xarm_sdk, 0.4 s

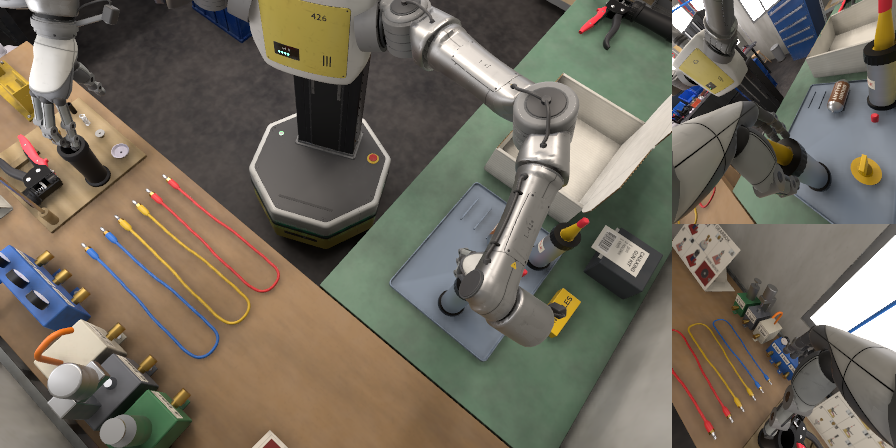R 542 -280 358, 0 0 -100, 100 0 0, 104, tips 9 -10 133, 25 112 135, 7 113 135, -11 113 131. L 569 510 160, -1 0 -100, 89 45 -1, 59, tips 12 -12 133, 27 -87 135, 6 -87 135, -11 -47 60. Base. Camera 914 295 1057, -40 -9 -91, -29 96 3
right.set_servo_cartesian([541.9, -280.4, 358.0, -179.9, 0.0, 90.0])
right.set_gripper_position(850)
right.move_thumb(8.8, -10.0, 133.1)
right.move_index(24.9, 112.2, 134.9)
right.move_middle(6.5, 112.7, 135.3)
right.move_ring(-11.4, 113.1, 131.4)
left.set_servo_cartesian([568.8, 510.1, 160.5, -179.6, -0.3, 116.6])
left.set_gripper_position(483)
left.move_thumb(12.3, -12.1, 133.3)
left.move_index(26.7, -87.2, 135.4)
left.move_middle(6.2, -87.2, 134.6)
left.move_ring(-10.7, -46.8, 60.5)
base.move(0.0, 0.0, 0.0)

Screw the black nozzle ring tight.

right.set_servo_cartesian([541.9, -279.9, 357.8, -179.9, 0.0, 90.0])
left.set_servo_cartesian([568.8, 510.8, 159.8, -179.9, -0.1, 157.4])
left.set_gripper_position(569)
left.move_thumb(11.7, -8.3, 134.4)
left.move_index(25.7, -93.9, 135.4)
left.move_middle(6.4, -93.7, 135.6)
left.move_ring(-10.6, -43.7, 70.6)
